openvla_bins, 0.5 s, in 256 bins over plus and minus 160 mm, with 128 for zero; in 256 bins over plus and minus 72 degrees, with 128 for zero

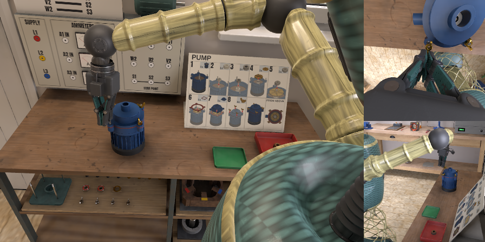R -235 -11 808, -10 86 50, 98 19 -12, 2. Base. Camera 693, 7 -78 -62

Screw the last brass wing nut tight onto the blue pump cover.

126 134 135 128 128 128 0 128 128 128
